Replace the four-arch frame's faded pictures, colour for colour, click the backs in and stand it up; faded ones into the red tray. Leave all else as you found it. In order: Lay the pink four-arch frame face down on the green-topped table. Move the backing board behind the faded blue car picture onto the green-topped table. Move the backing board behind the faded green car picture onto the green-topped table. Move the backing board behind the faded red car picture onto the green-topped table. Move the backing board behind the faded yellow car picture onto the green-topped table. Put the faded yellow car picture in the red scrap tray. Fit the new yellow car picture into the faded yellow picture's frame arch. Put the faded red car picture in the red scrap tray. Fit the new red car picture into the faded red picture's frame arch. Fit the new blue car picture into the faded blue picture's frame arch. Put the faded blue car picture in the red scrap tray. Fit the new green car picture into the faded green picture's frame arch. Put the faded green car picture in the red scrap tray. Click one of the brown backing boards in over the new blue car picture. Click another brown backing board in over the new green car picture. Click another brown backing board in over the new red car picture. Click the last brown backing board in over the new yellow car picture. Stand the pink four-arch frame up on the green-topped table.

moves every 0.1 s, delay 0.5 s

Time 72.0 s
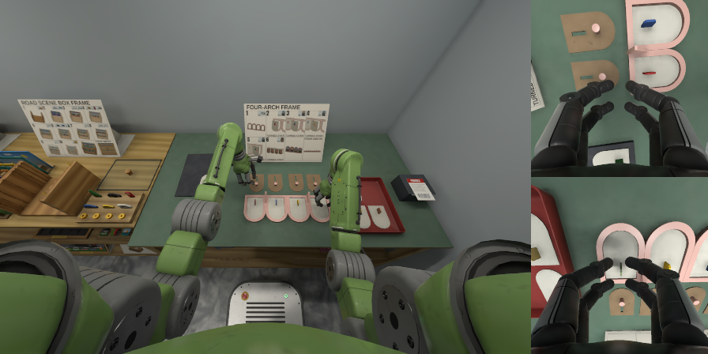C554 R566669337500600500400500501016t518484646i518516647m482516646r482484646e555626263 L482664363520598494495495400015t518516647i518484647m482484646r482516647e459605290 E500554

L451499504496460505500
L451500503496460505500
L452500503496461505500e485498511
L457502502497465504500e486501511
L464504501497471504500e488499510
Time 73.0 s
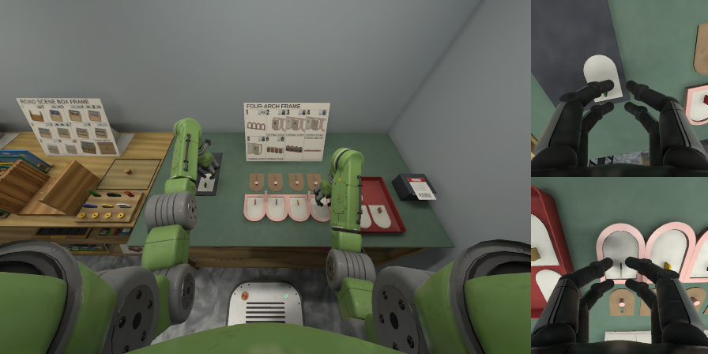C554 R566667337500600500400500501016t518484646i518516647m482516646r482484646e555625263 L435664371503600501598497480015t518516647i518484647m482484646r482516647e445600293 E500554

hold
hold
hold
hold
L501499499
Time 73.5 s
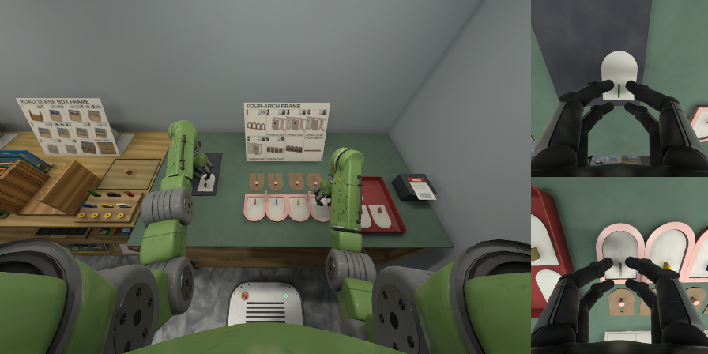C554 R566667337500600500400500501016t518484646i518516647m482516646r482484646e555624263 L429668371500600500600500498015t518516647i518484647m482484646r482516647e442601295 E500554

R501500500 L502499499
hold
R501500499
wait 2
R500506499 L500505499
R499513499 L499512500
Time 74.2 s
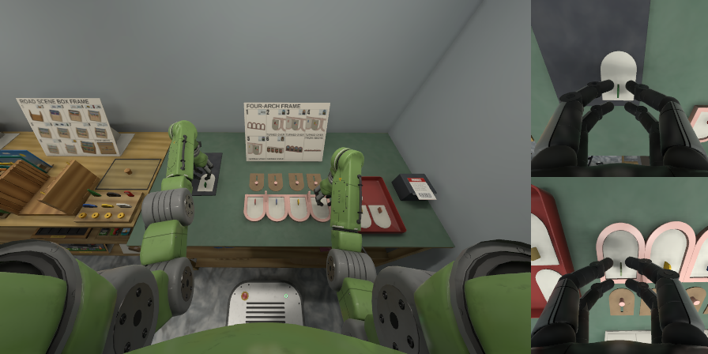C554 R566667337500600500400500501016t518484646i518516647m482516646r482484646e555624263 L429668371500600500600500498015t518516647i518484647m482484646r482516647e443601295 E500554

R498524499 L499522501
R498529499t500502500i500497500m500498500r500502500 L498527502t500497500i500503500m500502500r500496500
R499527499t500504500i500495500m500495500r500504500 L499525501t500495500i500505500m500505500r500494500
R500518499501500500500i500495500 L500517500t500495500i500505500
R500509499t500504500i500495500m500495500r500504500 L501508499t500495500i500505500m500505500r500494500
Rt500504500i500495500m500495500r500504500 Lt500495500i500505500m500505500r500494500
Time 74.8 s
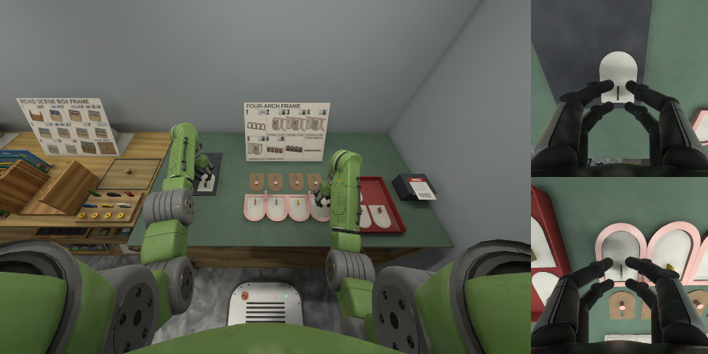C554 R566671337500600500400500501016t518484646i518516647m482516646r482484646e555626263 L429671372500600500600500498015t518516647i518484647m482484646r482516647e443602296 E500554

Rt500504500i500495500m500495500r500504500 Lt500495500i500505500m500505500r500494500
Rt500504500i500494500m500495500r500504500 Lt500495500i500505500m500505500
Rt500504501m500499500r500504501 Lt500498499i500504498m500505498r500494497
Rt500504500r500505500 Lt500494496i500509495m500510495r500489494
Rt500502498i500495497m500494497r500504498 Lt500498498i500504497m500505497r500494496
